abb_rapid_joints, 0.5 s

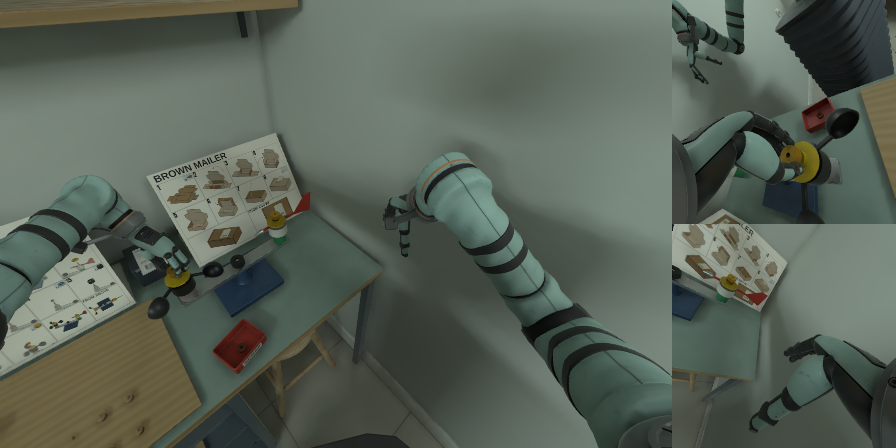R joints 36 37 -13 126 89 -143 97, 453 -216 302, -1 0 -100, 100 -2 -1, 81, tips 13 -10 103, 18 89 104, 3 90 105. L joints 65 41 -51 41 145 -116 -66, 544 265 187, -1 0 -100, 38 93 0, 22, tips 13 -21 105, 20 -55 105, 5 -55 106. Torso joints 329. Base. Camera 102 -18 685, 71 -15 -68, -20 -98 1
T_ROB_R: MoveAbsJ [36.5,37.0,-12.9,126.3,88.6,-142.7,97.4], vmax, fine, tool0;
T_ROB_R: g_MoveTo 80.6;
T_ROB_R: Set_thumb [12.7,-10.4,103.3];
T_ROB_R: Set_index [17.8,89.0,104.3];
T_ROB_R: Set_middle [3.4,89.6,105.3];
T_ROB_L: MoveAbsJ [65.4,41.2,-50.6,40.6,145.2,-115.7,-65.5], vmax, fine, tool0;
T_ROB_L: g_MoveTo 21.6;
T_ROB_L: Set_thumb [13.2,-20.9,104.5];
T_ROB_L: Set_index [20.3,-54.8,105.3];
T_ROB_L: Set_middle [4.7,-55.5,105.5];
Set_torso [329.4];
Set_base [0.0,0.0,0.0];

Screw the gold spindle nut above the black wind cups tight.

T_ROB_R: MoveAbsJ [36.6,37.1,-12.8,126.3,88.9,-142.8,97.6], vmax, fine, tool0;
T_ROB_R: Set_thumb [12.6,-10.3,103.3];
T_ROB_L: MoveAbsJ [53.4,59.0,-51.3,76.9,120.5,-67.8,-29.0], vmax, fine, tool0;
T_ROB_L: g_MoveTo 29.1;
T_ROB_L: Set_thumb [13.0,-17.3,104.6];
T_ROB_L: Set_index [20.3,-59.2,105.3];
T_ROB_L: Set_middle [4.7,-60.4,105.5];
Set_torso [328.3];
Set_base [0.1,0.1,0.0];
